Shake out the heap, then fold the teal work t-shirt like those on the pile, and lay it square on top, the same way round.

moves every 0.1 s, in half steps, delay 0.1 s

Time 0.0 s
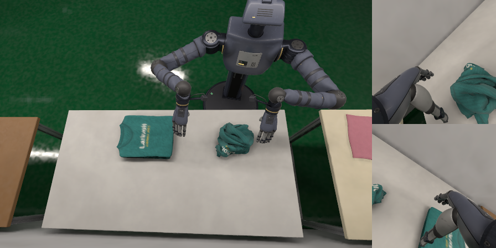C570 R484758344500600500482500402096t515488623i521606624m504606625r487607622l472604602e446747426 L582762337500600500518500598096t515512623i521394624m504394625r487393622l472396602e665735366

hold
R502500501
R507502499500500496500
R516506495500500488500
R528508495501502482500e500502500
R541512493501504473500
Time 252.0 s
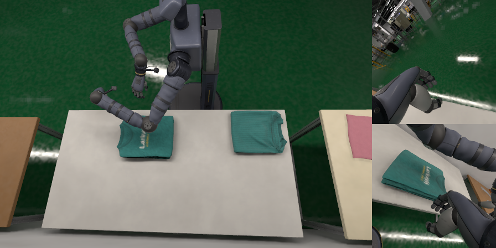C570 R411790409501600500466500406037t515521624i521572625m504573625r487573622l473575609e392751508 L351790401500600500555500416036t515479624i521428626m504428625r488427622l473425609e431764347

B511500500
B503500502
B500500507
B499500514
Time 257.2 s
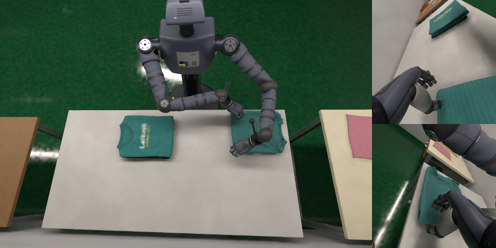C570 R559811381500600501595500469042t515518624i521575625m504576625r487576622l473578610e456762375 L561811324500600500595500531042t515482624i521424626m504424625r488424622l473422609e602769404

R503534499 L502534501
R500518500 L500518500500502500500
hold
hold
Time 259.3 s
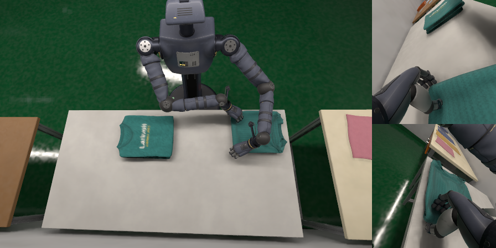C570 R560820381500600500595500469042t515518624i521575625m504575625r487576622l473578610e456771380 L561820324500600500595500530043t515482624i521424626m504424625r488424622l473422609e600773404

R500498500 L500500500
Rm500502501
hold
R500502500
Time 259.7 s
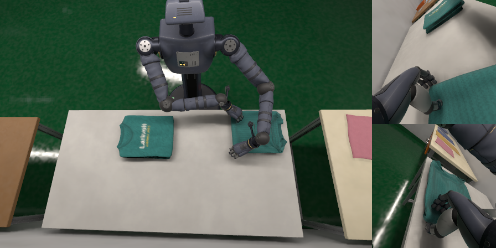C570 R560820381500600500595500469042t515518624i521575626m504575625r487576622l473578610e457771380 L561820323501600500595499530043t515482624i521424626m504424625r488424622l473422609e600772404

hold
Ri501501500m500502501
R500502500500500500500
hold
R500504500 Lt501500501
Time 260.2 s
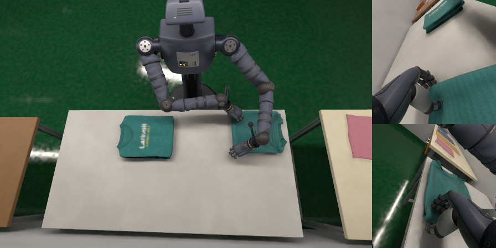C570 R560819381500600500595500469043t515518624i522576626m504576626r487576622l473578610e456771380 L561820323501600500595499530043t515482624i521424626m504424625r488424622l473422609e600772404

hold
R500504500m500501500 L502504501
Ri500501500
R500506500
L500504500t501501500
hold
Ri499501500
hold
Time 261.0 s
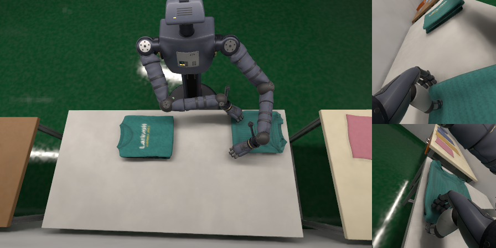C570 R560820381500600499595499469043t515518624i521576625m504576625r487576622l473578610e456771380 L561820324501600500595499530043t515482625i521424626m504424625r488424622l473422609e600772404

hold
Lt501501500
Rt500505500i500495500m500496500r500495500l500496500 Lt500495500i500506500m500505500r500505500l500504500
hold
Ri500495500m500495500r500495500 Lt500495500i500506500m500505500r500505500
Rt500504500i500495500m500496500r500495500l500496500 Lt501494500i500506500m500505500r500505500l500504500
Ri500495500m500496500r500495500l500496500 Lt501494500i500506500m500505500r500505500l500504500
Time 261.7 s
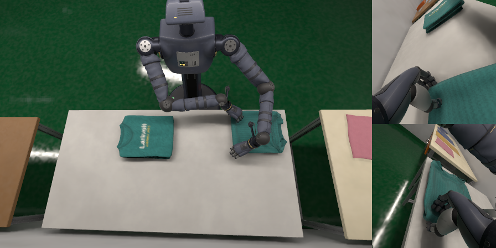C570 R560820381501600499595499469032t515524624i521571626m504571625r487569622l472573610e456771381 L561820324501600500595499531031t515478625i521433626m504431625r488431622l473427609e600772404

Rt500504500i500494500m500496500r500495500l500496500 Lt501494500i500506500m500505500r500505500l500504500
Rt500504500i500494500m500496500r500495500l500495500 Lt500493500i500506500m500505500r500505500l500505500
Rt500504500i500493499m500496500r500495500l500495500 Lt500492499i500506500m500505500r500505500l500505500
Rt500505500i500493499m500496500r500495500l500495500 Lt500492499i500507499m500505500r500505500l500505500
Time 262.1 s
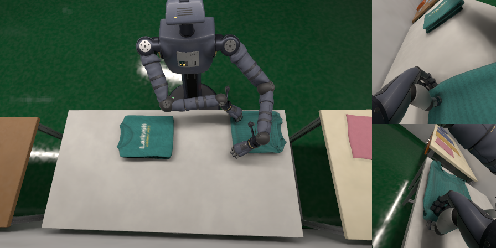C570 R560820381501600499595499469025t515527624i521567626m504567625r487564622l472568610e456771381 L561820324501600500595499531022t515474625i521438626m504436625r488437622l472432610e600772404

Rt500505500i500493499m500496500r500495500l500494500 Lt500492499i500507499m500505500r500505500l500505500
R497506501t500505500m500496500r500494500l500494500 Lt501497500i500507500m500505500r500505500l500506500
Rt500505500i500495500m500496500r500494500l500494500 Li500506500m500505500r500505500l500506500
Rt500506500i500495500m500496500r500494500l500494500 Lt501499499i500507499m500506499r500505500l500506500
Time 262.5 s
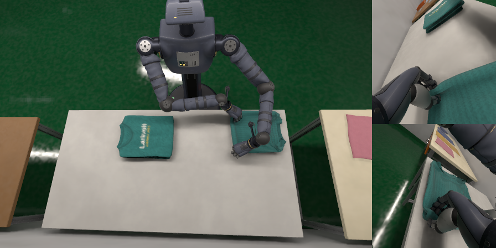C570 R560820381500600499595499469016t514531625i521562626m504562625r487558622l472560610e456771381 L561820324501600500595499530013t515472625i521445626m504442626r488443622l472440610e600772404

Rt501506500i500494500m500496501r500493499l500494500 Li500508498m500506499r500505500l500506500
Rt501507499i500493499m500495500r500493499l500494500 Lm500505500r500505500l500506500
Rt501508499i500492499m500495500r500493499l500494500 Lm500504501r500505500l500506500
Rt501504499i500497499m500494500r501493499l501494499 Lm500505500r500505500l500506500
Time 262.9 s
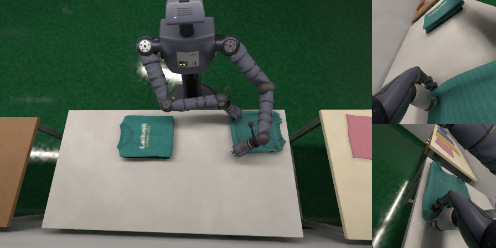C570 R560820381501600499595499469009t514533626i521558627m503557626r487552623l472552610e456771381 L561820324501600500595499530009t515473625i522450625m504449626r488450622l472448610e600773404

Rm500494500 L500504500t501496499i499501499m500501499
Rm501493499 Lt501486497i499506498m500503498
Rt502511497i500494498m501497498r500499499l500502500 Lt502476494i498511496m500505497
R497506501t503521494i500490497m501496497 Lt503471490i498515494m500507496
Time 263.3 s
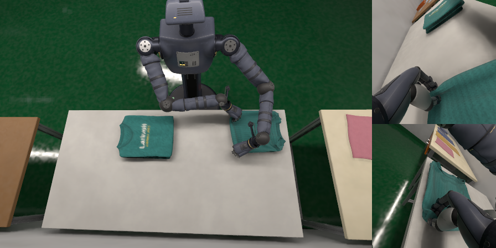C570 R560820381500600499595499469008t514533625i521557626m504555626r487550622l473550609e456771380 L561820324501600500595499530005t514469624i520450626m504449625r488453622l472451610e600773404

Rt504529489i499485495m500494496 Lt503472490i498516493m501508496
Rt504530488i499484494 Lm501509496
Rm500492497r501498499
Rr501495498 Lt503472490i496516493m500510496
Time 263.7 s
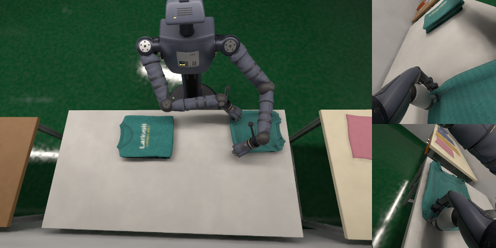C570 R560820381500600499595499469005t514536625i522556626m503555625r487552623l473551609e456771380 L561820324501600500595499531003t516469624i525451625m504450626r488453622l472451610e600773404

hold
Rt504529488l500499500 Lt502471489
Rr501495498 Lt503470489i498517493m503510496
hold
Lm502510495
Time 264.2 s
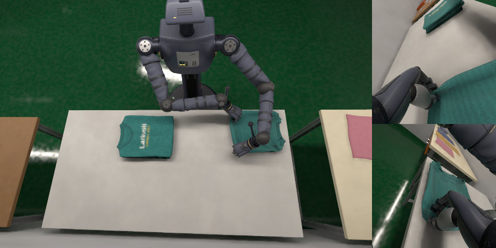C570 R560820381500600499595499469005t514535625i522556626m503555626r487551622l472550609e456771380 L561820324500600500595499530003t515469625i521450625m505451627r488453622l472451610e600773404

hold
hold
hold
R497494501 L501494498
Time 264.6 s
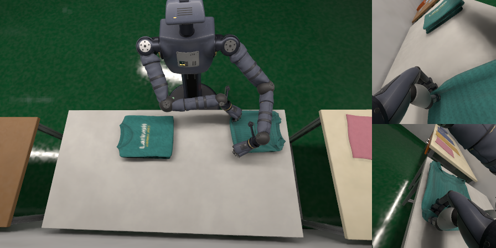C570 R560820381500600499595499469005t514535625i522556626m503555626r487551622l472550609e456771380 L561820324501600500595499530003t515469625i521450625m502451627r488453622l472451610e600773404

R497480501 L499480497
R498464499m501492496 L499464497499498502500
R500452500502502501500 L497450496
R499446502 L497444496
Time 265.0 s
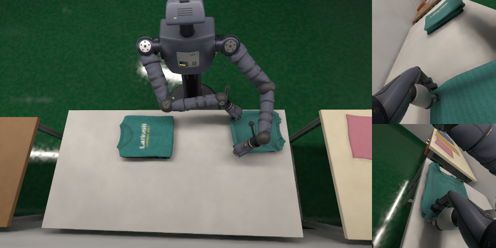C570 R560814381500600500595500469005t514536625i522556626m504555626r487551623l472550609e457769379 L561814323500600500595500531003t515469625i521450625m502451627r488453622l472451610e601770404

R499444502 L497444496
R499446502e504456481 L497446496
R500446500e504444477 L497446496
R500446500e504450481 L497446496
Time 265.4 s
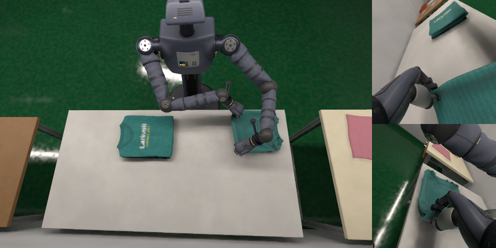C570 R560802381500600500595500468005t514536625i522556626m504555626r487551622l472550609e457760375 L560802323500600500595500531003t515469625i521450625m502451627r488453622l472451610e602766402

R501446503e504450484 L497446496
R499446502e503442483 L497446496
R498448499e500438484 L497448496
R500458500e500448488 L497458496
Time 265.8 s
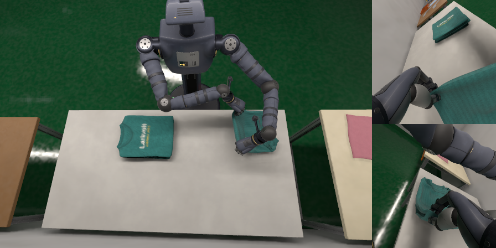C570 R560789381500600500595500468005t514536625i522556626m504555626r487551623l472550609e458748372 L560789322500600500595500531003t515469625i521450625m502451627r488453622l472451610e602762399

R500470500e501464494 L497470498
R499484502e499484497 L498484499
Re498496499
hold
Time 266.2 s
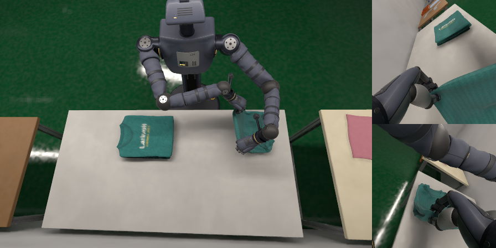C570 R559785381499600500595501468005t514536625i522556626m504555626r487551623l472550609e458743371 L560785322500600500595500531003t515469625i521450625m502451627r488453622l472451610e602761398

R500500500
hold
L498500499
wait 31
Rt504530488
hold
hold
Rr502494498
hold
hold
Rr501495497
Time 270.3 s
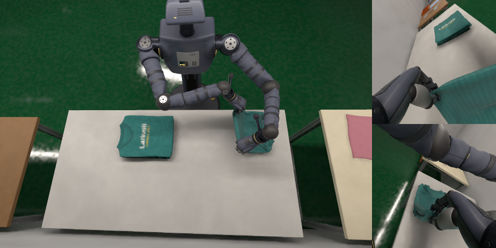C570 R560785381499600500595501468005t514536625i522556626m504555626r487551622l472550609e458743371 L560785321500600500595500531003t515469625i521450625m502451627r488453622l472451610e602761398

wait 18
R500488500e499484497 L500488500
R500474500e500466496 L498474499
R497458501e498450495 L497458496
R497448501e496440495 L497448496
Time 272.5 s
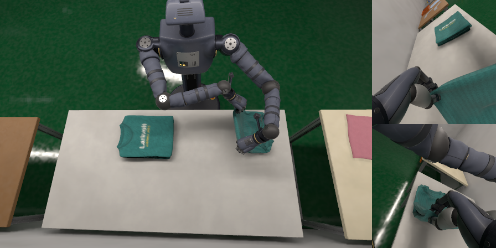C570 R560780381500600500595501468005t514536625i522556626m504555626r487551622l472550609e458737370 L560780321500600500595500531003t515469625i521450625m502451627r488453622l472451610e602759397

R496444500e497434498 L496444495e497482494
R496444500500498500500e496434500 L496444495e495476484
R497446498e492436502 L496446495500502500500
R495444497e493436505 L494444494
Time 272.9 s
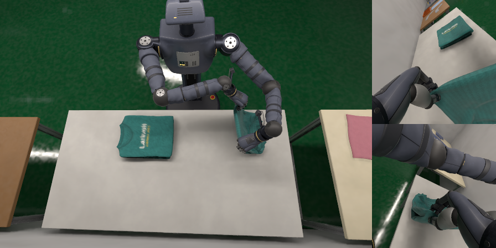C570 R559768380500600500595500469005t514536625i522556626m504555626r487551622l472550609e457722370 L559768320500600500595500531003t515469625i521450625m502451627r488453622l472451610e601753393

R494446499e493438508 L491444495
R494446499e494440510 L491444495
R493446496e490440513 L491444495
R493444496e489440515 L491446495
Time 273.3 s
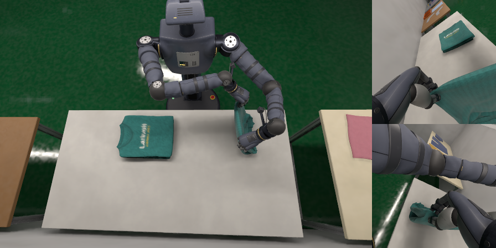C570 R558758380500600500595500469005t514536625i522556626m504555626r487551622l472550609e455709372 L557758319500600500595501531003t515469625i521450625m502451627r488453622l472451610e599747389

R490444497e489446515 L490446494
R489444499e486444517 L488444493
R485444498e483446518 L485442494
R481444496e481458514 L481442494
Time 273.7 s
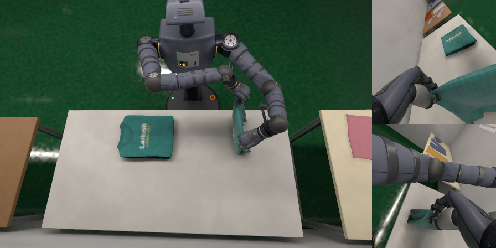C570 R555744379500600500595500469005t514536625i522556626m504555626r487551622l472550609e452697376 L555744318499600500595501530003t515469625i521450625m502451627r488453622l472451610e595740384

R479446497e479464513 L479446493
R479448497e477460517 L478448494
R477450496e478466515 L476450493
R474454497e474470513 L473454494
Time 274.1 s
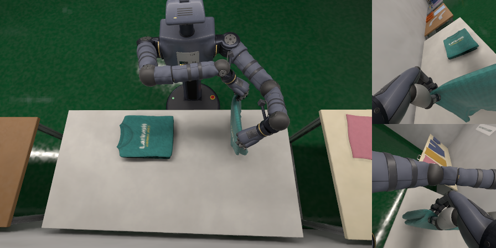C570 R551734378500600500595500469005t514536625i522556626m504555626r487551622l472550609e447689379 L551734317500600500595500530003t515469625i521450625m502451627r488453622l472451610e590733380

R471460498e471468516 L470460492
R465464497e468474512 L467462493501500503500
R461466496 L462466495500500504500
R456468496 L456468493499500506500
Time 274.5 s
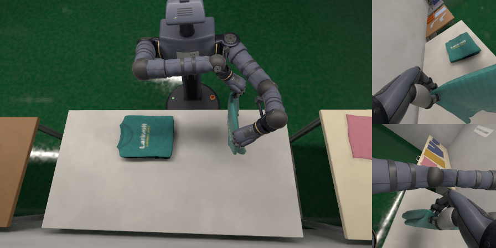C570 R544725376500600500595500469004t514536625i522556626m504555626r487551622l472550609e440684381 L543725316498600500595502530003t515469625i521450625m502451627r488453622l472451610e585728377

R450470495 L451470493499500506500
R447474496 L448474494500500504500
R455480498 L456480493500500504500
R467488497 L468486496
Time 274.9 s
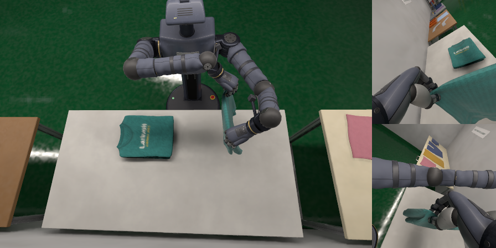C570 R533719375500600500595500469004t514536625i522556626m504555626r487551622l472550609e431683381 L533719314494600500595506530003t515469625i521450625m502451627r488453622l472451610e579724374

R485494498 L483494497
R497498501
hold
hold
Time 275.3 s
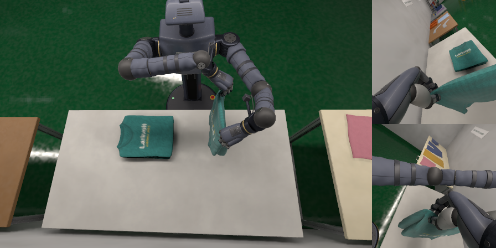C570 R531718375500600500595500469004t514536625i522556626m504555626r487551622l472550609e429683381 L531718314494600500595506530003t515469625i521450625m502451627r488453622l472451610e577724373

hold
hold
hold
hold
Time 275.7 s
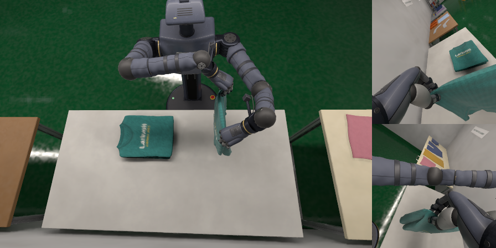C570 R531718375500600500595500469004t514536625i522556626m504555626r487551622l472550609e429683381 L531718314493600500595506530003t515469625i521450625m502451627r488453622l472451610e577724373

hold
hold
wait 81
R486500501e485494506 L487500499501500503500
R469500501 L470498499
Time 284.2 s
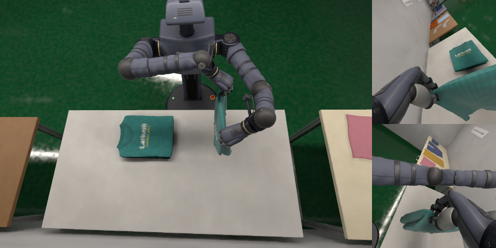C570 R531718375500600500595500469005t514536625i522556626m504555626r487551622l472550609e428683381 L531718314493600500595507530003t515469625i521450625m502451627r488453622l472451610e577724373

R451496502 L452498500501500503500
R436496503499500502500 L438496500500500504500
R433496501 L432496498500500504500
R435496502501502503500 L434496499500500504500
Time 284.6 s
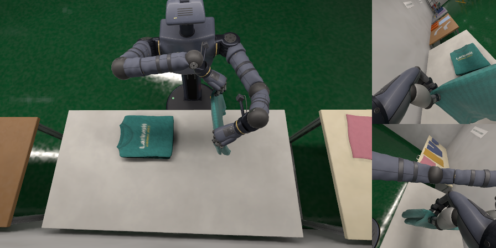C570 R518717375499600499595501469004t514536625i522556626m504555626r487551622l472550609e416684382 L518717314490600500595509530003t515469625i521450625m502451627r488453622l472451610e571724371

R435496502e445504513 L434496499500500504500
R435496502500500504500e444504514 L436498500500500504500
R434496504e446508515 L434496499499498506500
R435496502501500503500e447512516 L434498499501500507500
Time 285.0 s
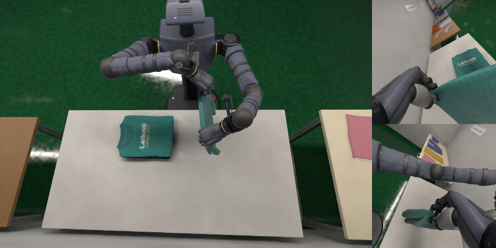C570 R505717375497600499595502469005t514536625i522556626m504555626r487551622l472550609e404685385 L505716314487599500595512530003t515469625i521450626m502451627r488453622l472451610e564724369

R435496502501500503500 L434498499502500505500
R435496502501500503500 L434496499500500504500
R435494502500500504500 L434496499500500504500
R435494502 L436496500499498506500
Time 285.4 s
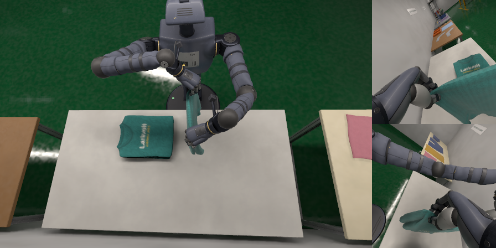C570 R491716375496600499595504469005t514536625i522556626m504555626r487551622l472550609e392689389 L491716314484599500594516530003t515469625i521450626m502451627r488453622l472451610e555723367

R435496502501502503500e451514525 L436496500499498506500
R437496501503502504500e455514527 L438496500500500504500
R449496501e465512522 L450496499500500504500
R462498502501500503500 L463498500
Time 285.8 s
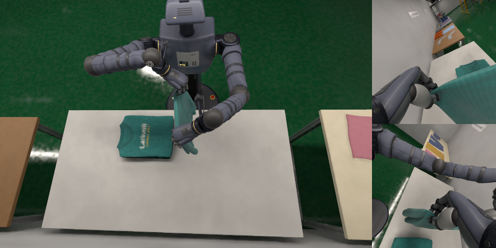C570 R477715375494600500595505468005t514536625i522556626m504555626r487551622l472550609e382693394 L477715314480598500593519531003t515468625i521450626m502451627r488453622l472451610e548722367

R483498502 L482500499
R497500501
hold
hold
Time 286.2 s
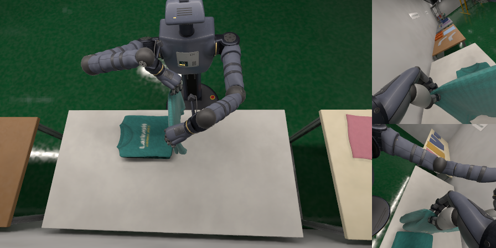C570 R474715375494600500595506469005t514536625i522556626m504555626r487551622l472550609e380694395 L473714314479598500593520531003t515468625i521450626m502451627r488453622l472451610e546721367

hold
hold
hold
L505500498 B500500499
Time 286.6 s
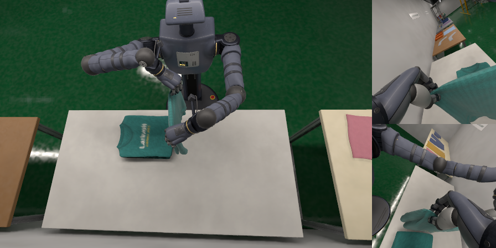C570 R473715375493600500595506469005t514536625i522556626m504555626r487551622l472550609e380694395 L473714314479598500593520531003t515468625i521450626m502451627r488453622l472451610e546721367

B500500498
R504500500500500500500 L505500498 B500500496
R504500500 L505500498 B500500494
R504498500500498500500 L508502498500498500500 B500500493
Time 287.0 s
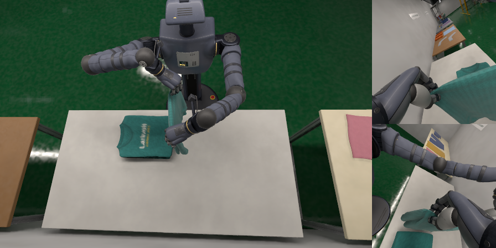C570 R473715376494600500595506468005t514536625i522556626m504555626r487551622l472550609e380693396 L473714314479598500593520530003t515468625i521450626m502451627r488453622l472451610e545721366

R507498499 L513502498 B500500491
R510500499500498500500 L517500498500496500500 B500500490
R513500498500498500500 L520500497 B500500488
R514500499500496500500 L523500497500496500500 B500500487
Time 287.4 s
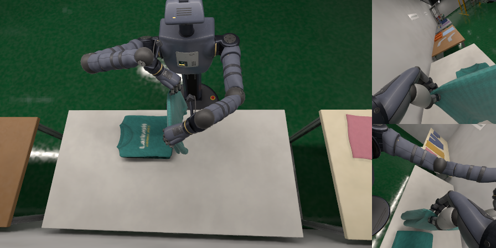C570 R472715376494600500594506467005t514536625i522556626m504555626r487551622l472550609e379693398 L471714315479598500594520529003t515468625i521450626m502451627r488453622l472451610e545722364

R514500499500496500500 L525500496502496501500e524504502 B500500486
R517500498500496500500 L528500495500494500500e529504502 B500500485
R520500497499494502500 L532500495500494500500e527506501 B500500484
R522500498500494500500 L534500496500494500500e527508501 B500500482
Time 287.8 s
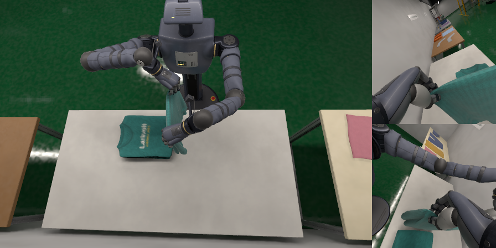C570 R471715376493600499594506467005t514536625i522556626m504555626r487551622l472550609e379693400 L470715315479598501594520528003t515468625i521450626m502451627r488453622l472451610e545723362

R522498498500494500500 L537500496500494500500e531506502 B500500481
R523498497500494500500 L537500496500494500500e531506502 B500500480
R524500498500494500500 L540500495500492500500e533510503 B500500480
R527500497500492500500 L544500495500492500500 B500500479
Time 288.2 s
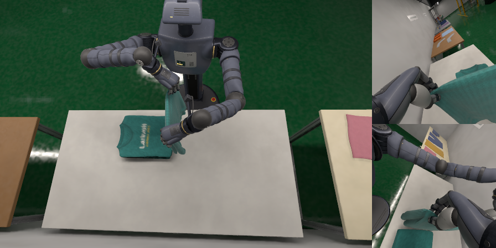C570 R470715376493600500594506466005t514536625i522556626m504555626r487551622l472550609e379692404 L468714315479598501594520527003t515468625i521450626m502451627r488453622l472451610e545725358

R528500495500492500500 L547500494500492500500 B500500478
R528500495500492500500 L547502494500492500500 B500500477
R527500497500492500500 L547502494500490500500 B500500476
R529500498500492500500 L548500492500490500500 B500500476
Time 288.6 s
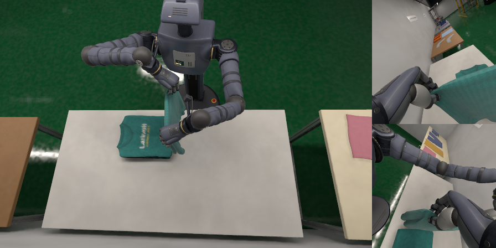C570 R470715376493600500593506465005t514536625i522556626m504555626r487551622l472550609e379692408 L467715315478598501594521527003t515468625i521450626m502451627r488453622l472451610e545727355

R531500497500492500500 L551500492501492498500 B500500476
R532500495500490500500 L554500494501490498500 B500500476
R532500495502490501500e526494482 L554500494500490500500 B500500476
R531500494502492501500e526492482 L554500494500490500500 B500500476
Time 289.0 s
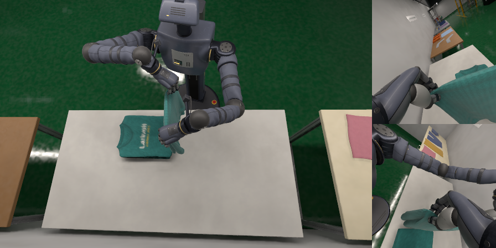C570 R470715376493600500593506465005t514536625i522556626m504555626r487551622l472550609e380691411 L467714315479598501594520527003t515468625i521450626m502451627r488453622l472451610e545729351

R531500494500492500500e524496481 L554500494500490500500 B500500475
R532500495500490500500e525498480 L552502493500490500500 B500500475
R532500495500490500500e527498481 L552502493500490500500 B500500476
R532500495500490500500 L555500492500490500500 B500500477
